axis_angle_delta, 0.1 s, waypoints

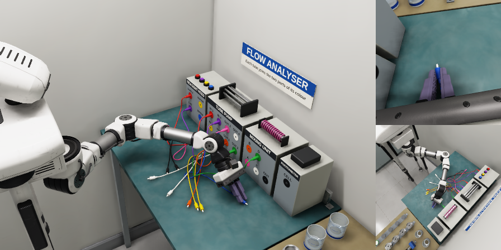R 785 -223 18, 14 -69 -71, -98 -20 0, 10. Base. Camera 150 -954 1028, 40 71 -58, 87 -49 0

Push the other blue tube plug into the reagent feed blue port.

position: 0.0 0.0 0.0; rotation: -0.50 -0.44 0.74 0.1; gripper: 0.0
base: -0.1 0.0 0.0
